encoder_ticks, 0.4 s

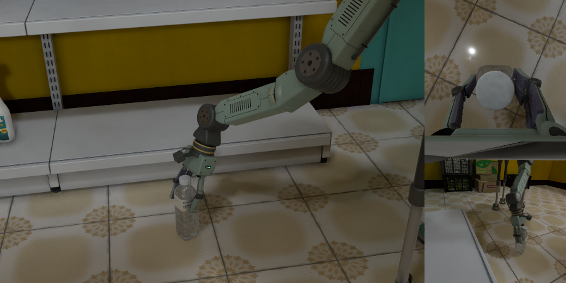R joints 125 -30 -100 50 -6 -57 92, 695 221 120, 14 38 -91, 94 -35 0, 71. Torso joints 438. Camera -121 1214 1007, 52 -71 -48, -82 -58 -2
3467,1709,905,2617,1976,1400,3090,71,438

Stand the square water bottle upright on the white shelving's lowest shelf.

3489,1702,900,2585,1965,1421,3084,71,438
